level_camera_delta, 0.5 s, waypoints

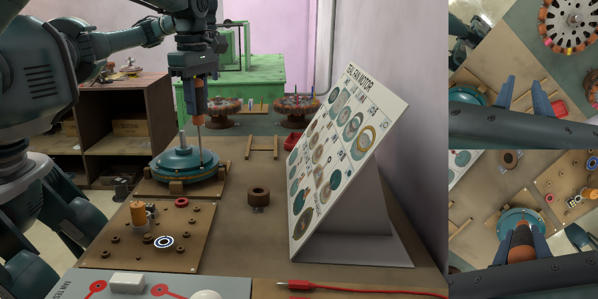R -69 194 761, 0 100 -1, -55 -1 -83, 29. L -56 190 1109, 0 100 0, 89 0 46, 30. Base. Camera 386, -2 36 93, 100 5 0

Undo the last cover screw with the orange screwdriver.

R500504500500601500472 L500500500 B500500500
